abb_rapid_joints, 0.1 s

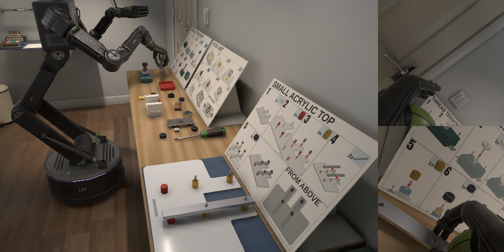R joints 50 17 -53 94 17 -91 57, 562 -69 74, 3 1 -100, 99 -13 3, 19, tips 15 30 124, 24 64 125, 6 63 125, -10 41 57, -22 41 52. L joints 12 43 3 135 -135 39 -76, 472 187 367, 44 -90 7, -90 -44 -4, 96, tips 15 12 123, 21 -106 124, 4 -106 125, -13 -107 122, -28 -104 102. Torso joints 406. Base. Camera 334 -1745 544, 21 86 -47, 97 -23 0
T_ROB_R: MoveAbsJ [49.6,16.9,-52.5,94.1,16.6,-90.6,57.4], vmax, fine, tool0;
T_ROB_R: g_MoveTo 18.7;
T_ROB_R: Set_thumb [15.2,29.7,124.0];
T_ROB_R: Set_index [23.8,63.6,124.8];
T_ROB_R: Set_middle [6.0,63.2,124.5];
T_ROB_R: Set_ring [-9.9,40.9,56.9];
T_ROB_R: Set_little [-21.6,40.9,52.0];
T_ROB_L: MoveAbsJ [12.3,43.3,2.8,135.1,-135.4,39.4,-75.9], vmax, fine, tool0;
T_ROB_L: g_MoveTo 96.0;
T_ROB_L: Set_thumb [15.0,12.0,123.1];
T_ROB_L: Set_index [21.1,-105.7,124.2];
T_ROB_L: Set_middle [4.0,-106.2,125.3];
T_ROB_L: Set_ring [-12.6,-106.9,121.5];
T_ROB_L: Set_little [-28.1,-104.4,102.2];
Set_torso [406.3];
Set_base [0.0,0.0,0.0];

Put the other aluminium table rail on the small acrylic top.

T_ROB_R: MoveAbsJ [49.1,23.2,-51.0,99.9,21.9,-89.4,53.1], vmax, fine, tool0;
T_ROB_R: g_MoveTo 4.1;
T_ROB_R: Set_thumb [17.1,49.4,117.9];
T_ROB_R: Set_index [22.4,53.9,121.8];
T_ROB_R: Set_middle [6.1,54.7,121.5];
T_ROB_R: Set_ring [-10.0,41.0,56.7];
T_ROB_R: Set_little [-21.6,41.6,50.6];
T_ROB_L: MoveAbsJ [12.2,43.3,2.8,135.0,-135.3,39.1,-76.0], vmax, fine, tool0;
Set_base [-0.1,0.1,0.0];
